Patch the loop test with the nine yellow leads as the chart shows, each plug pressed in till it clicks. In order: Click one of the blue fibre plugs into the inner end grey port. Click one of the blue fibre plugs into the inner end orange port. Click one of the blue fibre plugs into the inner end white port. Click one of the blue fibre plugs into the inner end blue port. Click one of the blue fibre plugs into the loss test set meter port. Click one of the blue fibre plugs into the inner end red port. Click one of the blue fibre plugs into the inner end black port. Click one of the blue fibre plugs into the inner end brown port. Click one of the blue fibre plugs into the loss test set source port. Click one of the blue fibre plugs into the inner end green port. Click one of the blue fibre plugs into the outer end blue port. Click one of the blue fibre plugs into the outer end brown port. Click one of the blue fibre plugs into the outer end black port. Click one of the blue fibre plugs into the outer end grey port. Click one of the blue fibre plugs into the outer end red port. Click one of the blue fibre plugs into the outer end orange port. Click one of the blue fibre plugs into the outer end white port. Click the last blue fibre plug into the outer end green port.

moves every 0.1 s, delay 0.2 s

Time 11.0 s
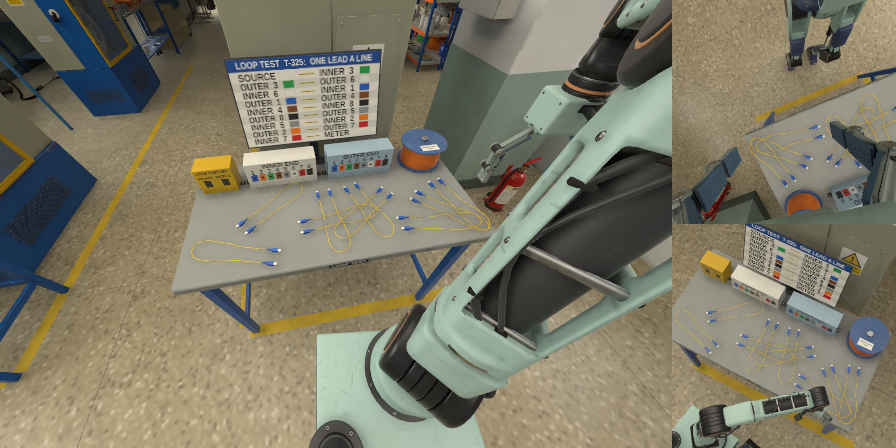C551 R602583351500600500400500494138e549500283

hold
B501501500
B503505502
B507511504
B510516505
B513520506
B516525508
B519529510
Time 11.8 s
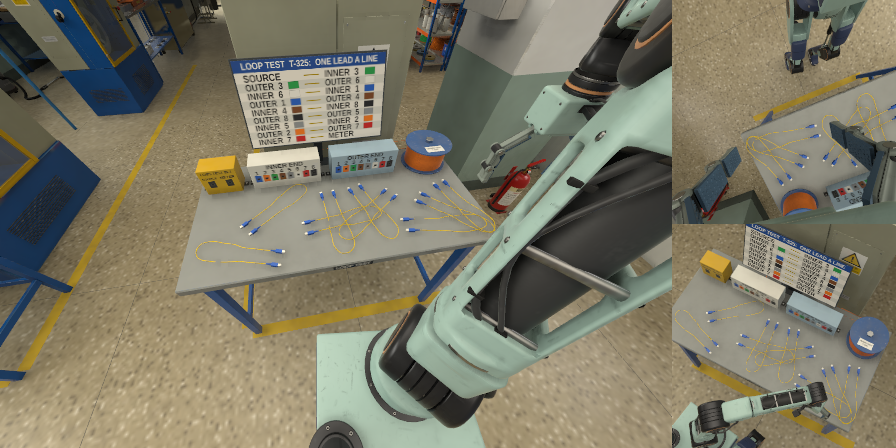C551 R602583351500600500400500494138e549500283

B521532511
B522534511
B523536511
B523537512
B524537513
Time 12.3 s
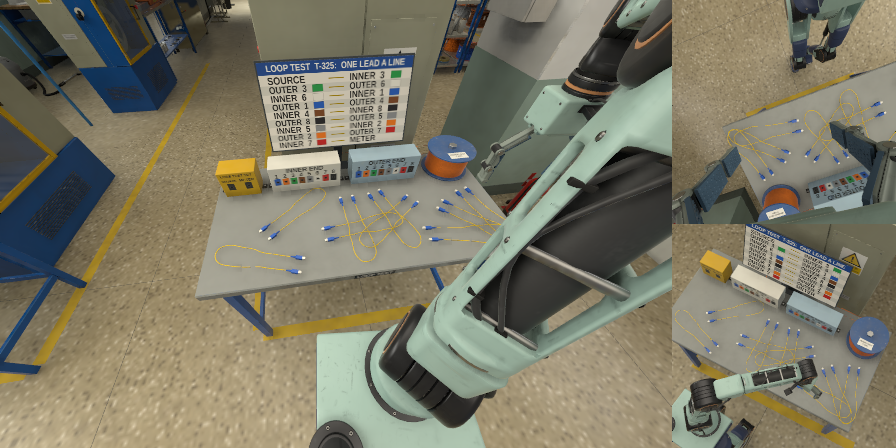C551 R602583351500600500400500494138e547500285

B523536512
B522535511
B521533511
B520531510
B518527509
